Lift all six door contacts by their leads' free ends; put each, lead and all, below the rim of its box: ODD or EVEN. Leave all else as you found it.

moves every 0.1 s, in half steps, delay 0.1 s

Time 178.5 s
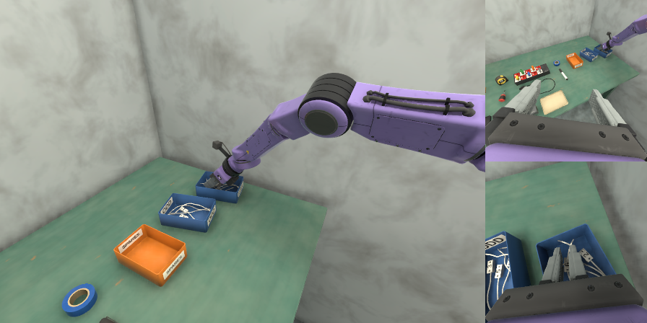C531 R470628423439573530545501589016e539533354 L509536237447552567583519552094e593508137

R531476491
R529478492
R523484494
R513494497
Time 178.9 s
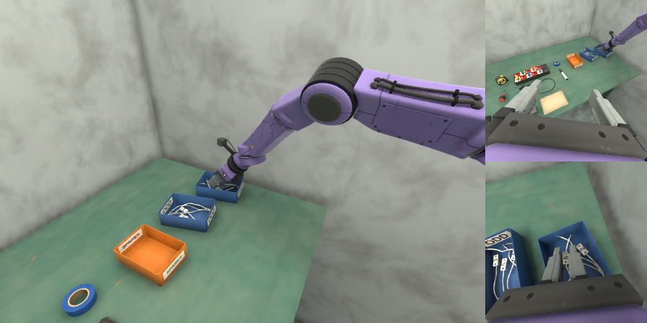C531 R474624422438573531545501589016e540526354 L509536237447552567583519552094e593508137

hold
hold
hold
R506492495
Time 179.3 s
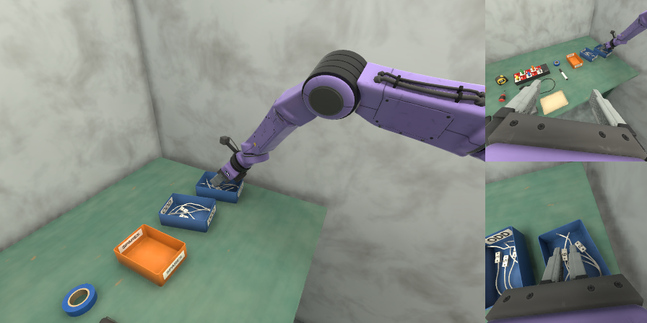C531 R476623422439573530545501589016e540524354 L509536237447552567583519552094e593508137

R518480491
R538462480e504440479
R560448472e507422471
R584444464e512412464
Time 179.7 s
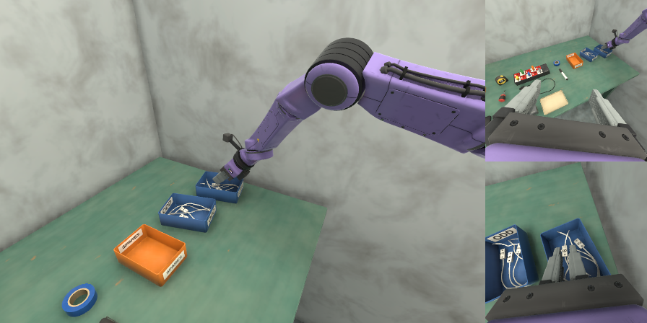C531 R480618420438573530545501589016e540520352 L509536238447552567583519552094e593508137

R601448460e518414465
R605460459
R599468464
R576478473
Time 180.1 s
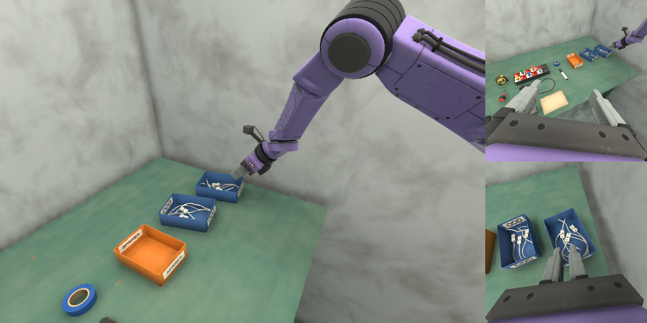C531 R497609413438573531545501589016e543505346 L509536237447552567583519552094e593508137

R552486481
R527494489
hold
hold
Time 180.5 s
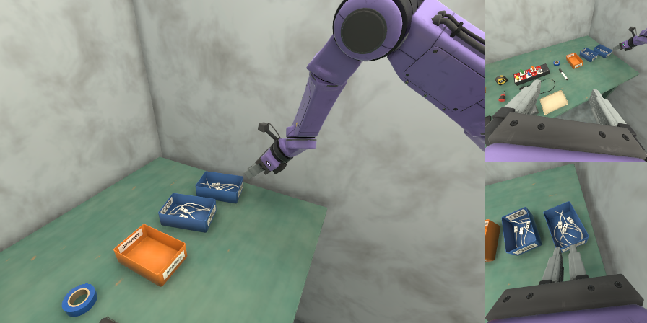C531 R505606410438573531545501589016e546499344 L509536237447552567583519552094e593508137

hold
R501496494500500500540
R500484484501504502540
R499464467504508505540
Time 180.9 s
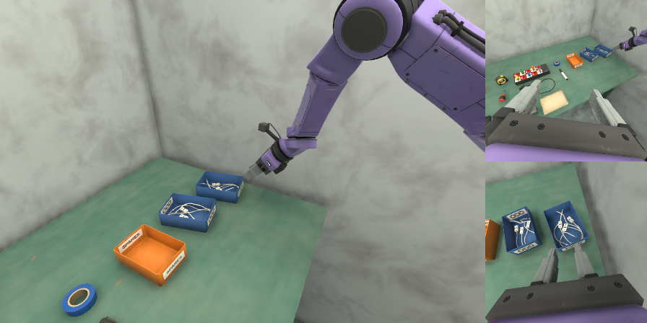C531 R506606409438573530545501589049e546499344 L509536238447552567583519552094e593508137

R500448452505512506538e505456429
R499436442506514508500e508450408
R499434442506514508500
R499448454505512506500
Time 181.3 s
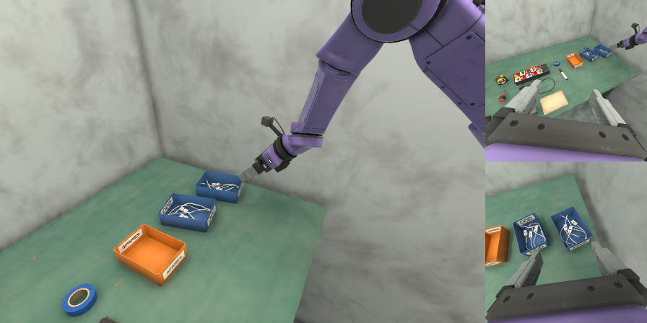C531 R506598402438570536551500586094e547492334 L509536238447552567583519552094e593508137

R499466470504508505500
R502486486
R501496494500502500500
hold
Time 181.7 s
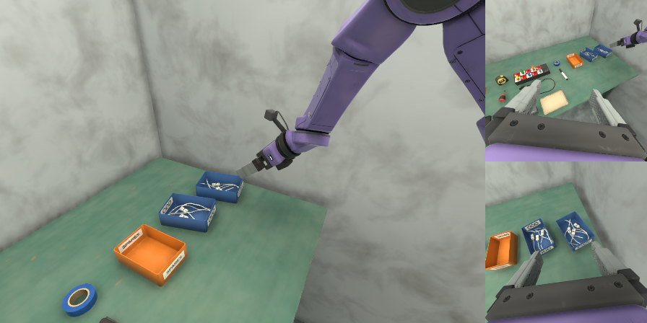C531 R506590396438567542556500583094e549487323 L509536237447552567583519552094e593508137

hold
hold
hold
hold
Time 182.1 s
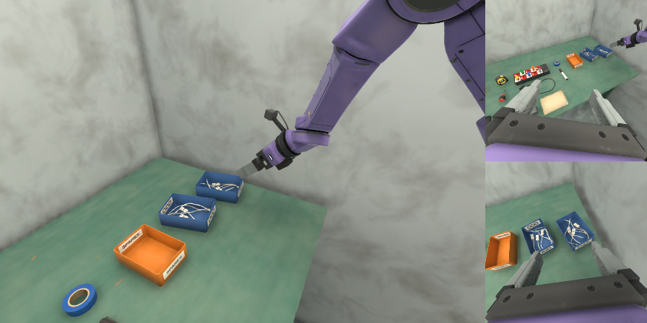C531 R506590395439567542556500583094e549487323 L509536237447552567583519552094e593508137

hold
hold
hold
hold
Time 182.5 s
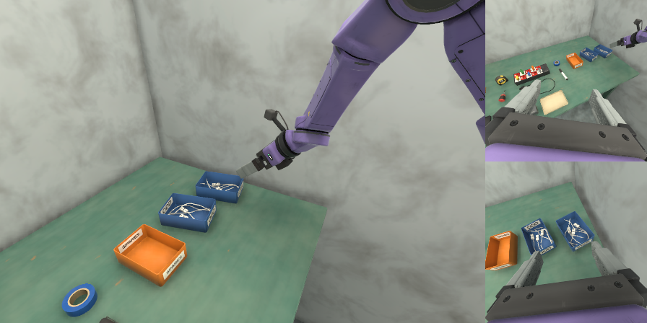C531 R506590396439567542556500583094e549487323 L509536237447552567583519552094e593508137

done
